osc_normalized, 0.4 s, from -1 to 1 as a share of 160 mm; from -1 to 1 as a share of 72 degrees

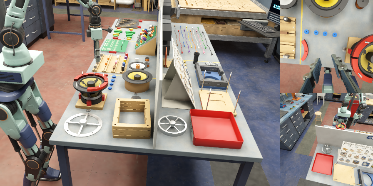R 422 171 198, 1 1 -100, 35 -94 -1, 34. Base. Camera 739 -1229 831, -3 85 -53, 100 6 4

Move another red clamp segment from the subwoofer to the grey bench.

[0.159, -0.660, 0.004, -0.001, -0.001, 0.137, 0.50, 0.000, 0.000, 0.000]
